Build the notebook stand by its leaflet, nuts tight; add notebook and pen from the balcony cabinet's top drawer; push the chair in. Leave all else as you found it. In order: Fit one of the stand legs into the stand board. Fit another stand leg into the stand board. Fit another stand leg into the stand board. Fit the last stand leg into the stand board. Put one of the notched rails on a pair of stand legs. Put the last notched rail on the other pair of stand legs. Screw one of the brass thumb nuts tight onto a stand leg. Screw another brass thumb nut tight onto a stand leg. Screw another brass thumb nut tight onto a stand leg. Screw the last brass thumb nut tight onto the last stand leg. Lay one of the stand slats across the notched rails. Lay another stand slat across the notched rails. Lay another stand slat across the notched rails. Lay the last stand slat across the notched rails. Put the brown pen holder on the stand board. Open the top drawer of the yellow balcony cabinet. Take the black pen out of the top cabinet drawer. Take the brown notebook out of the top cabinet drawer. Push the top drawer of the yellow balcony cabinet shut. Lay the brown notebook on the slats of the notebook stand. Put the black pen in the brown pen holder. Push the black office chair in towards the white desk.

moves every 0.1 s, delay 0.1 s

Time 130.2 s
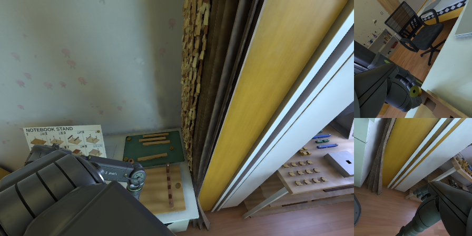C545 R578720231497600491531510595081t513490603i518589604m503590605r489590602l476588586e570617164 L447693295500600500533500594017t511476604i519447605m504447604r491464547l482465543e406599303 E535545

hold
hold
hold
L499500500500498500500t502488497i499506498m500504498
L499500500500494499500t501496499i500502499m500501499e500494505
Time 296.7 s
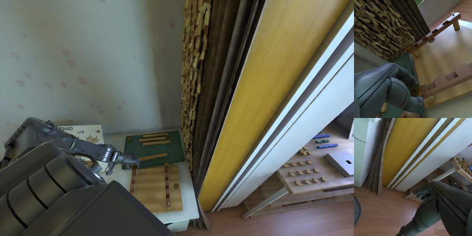C545 R578720231497600491531510595081t513490603i518589604m503590605r489590602l476588586e571617164 L439694345500600500406500467020t513478605i520445606m505445606r492466556l482467550e403583312 E535545

L500499499501514500500t501486496i499506498m500507497r500500497l500500498
L500499499501524500500t502482494i499508497m500508496l501500498
L501499500500534500500t501489497i499506499m500506498
L501499499500540501500t500489497i499507498m500506498r500500498l501500498
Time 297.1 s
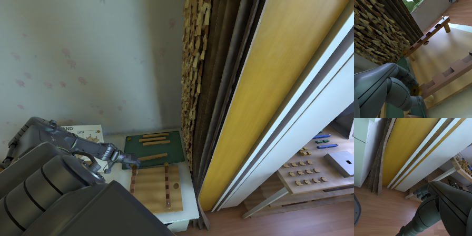C545 R578720230497600491531510595081t513490603i518589604m503590605r489590602l476588586e571617164 L439694345501600501401501483017t513476604i520446605m505447605r492466553l482467548e404584313 E535545

L500499499499545501500t500487496r500500498
L500499499500549501500t500485496i499508498m500507498r500500498l500500498
L500499499500554501500t500483494i499509497m500507497r499500498l500500498e527513519
L500499499500557501500r499500498
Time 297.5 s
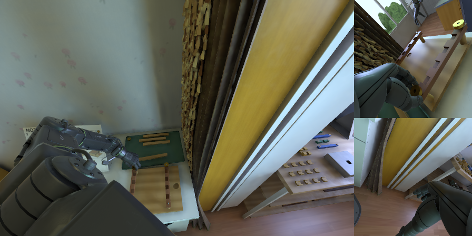C545 R578720230497600491531510595081t513490603i518589604m503590605r489590602l476588586e571617164 L439694345501600500405501531017t513477604i519446605m505448605r492466551l483467546e409587317 E535545

L500499499500559501500r500500498l500500498
L499499499500561501500i499508498r500499498l500499498
L499499499500563501500
L499499499500565501500
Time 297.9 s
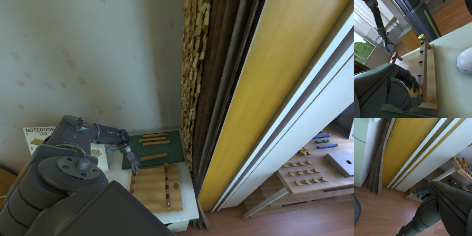C545 R578720230497600491531510595081t513490603i518589604m503590605r489590602l476588586e571617164 L439694345501600501442500581017t513476604i520446605m506447605r492466549l482466544e418591322 E535545

L499499499500567501500
L499499500500569501500m499508497r500499499l500499499
L499499500500571501500
L499499500500571501500
